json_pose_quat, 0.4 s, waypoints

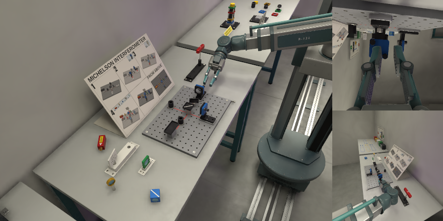R 408 -486 76, 91 3 -40, -9 99 -12, 20. Base. Camera 1318 -129 800, -61 -41 -68, -51 86 -6
{"arm": {"position": [0.408, -0.486, 0.076], "rotation": [0.545, -0.072, 0.835, -0.027], "gripper": 0.020}, "base": [0.000, 0.000, 0.000]}

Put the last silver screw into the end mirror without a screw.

{"arm": {"position": [0.404, -0.426, 0.080], "rotation": [0.346, -0.369, 0.860, -0.057], "gripper": 0.023}}
